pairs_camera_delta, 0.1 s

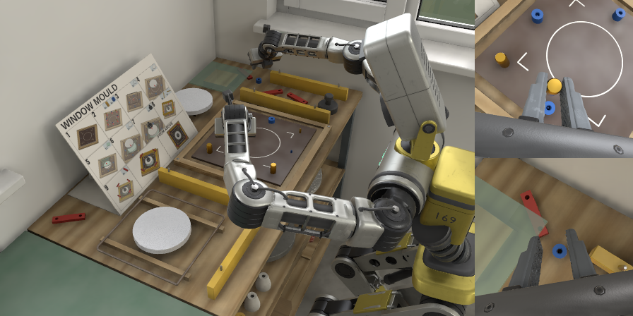R 81 -348 1842, -18 20 96, 95 -21 22, 29. L -5 -66 1447, 1 18 98, 100 -1 0, 17. Base. Camera 1773, -2 -77 -64

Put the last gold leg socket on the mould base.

R: position x=+0 y=+0 z=+0 rotation rx=+0.0 ry=-0.1 rz=+0.0 | L: position x=+48 y=-16 z=+27 rotation rx=+0.6 ry=+6.1 rz=+5.1 grip=-17 | base forward=+0 left=+0 turn_left=+0.0
